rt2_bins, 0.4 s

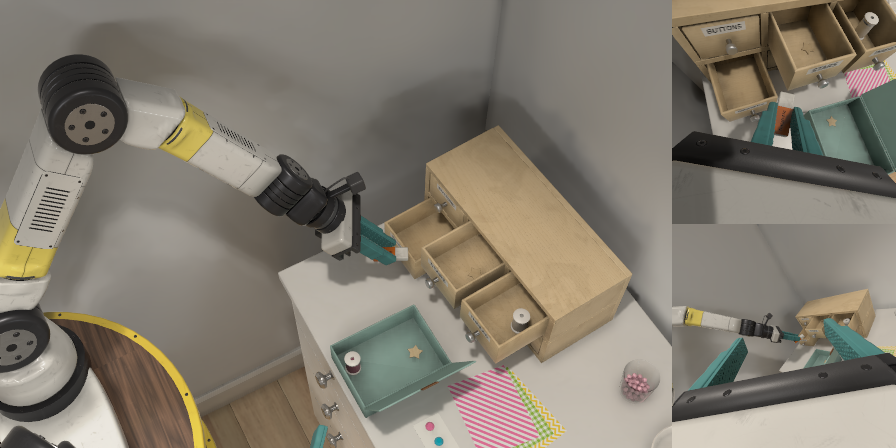R 451 -336 1242, 62 77 -18, 69 -64 -34, 110. L 695 58 941, 55 -29 -78, -47 -88 0, 21. Camera 304 -673 2350, 20 49 -85, 89 -46 -5

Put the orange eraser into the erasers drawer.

0 128 128 128 128 128 128 0 155 146 120 128 128 182 225
